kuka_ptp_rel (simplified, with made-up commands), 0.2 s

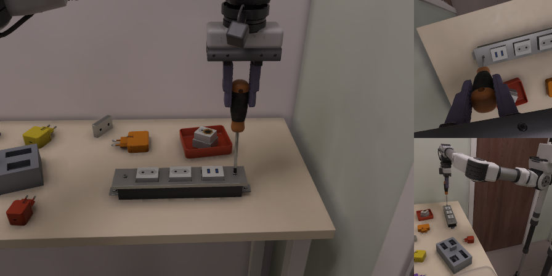R joints -28 98 84 88 83 96 99, 774 -165 196, 1 -1 -100, -33 94 -1, 28. Torso joints 548. Base. Camera 208 -280 474, 81 24 -53, 30 -95 2

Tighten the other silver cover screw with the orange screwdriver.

PTP_REL {A1 0.04, A2 0.00, A3 -0.02, A4 0.09, A5 0.09, A6 0.03, A7 2.45}
GRIP(18.7)
